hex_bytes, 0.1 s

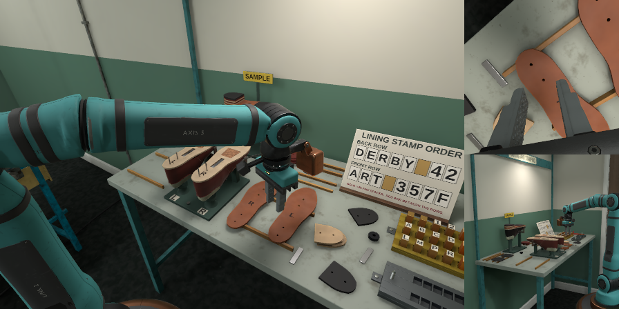R 79 484 534, -1 100 0, -51 0 86, 32. Camera 611, -4 52 85, 100 7 0

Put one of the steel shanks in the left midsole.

8347328778047FF716B65
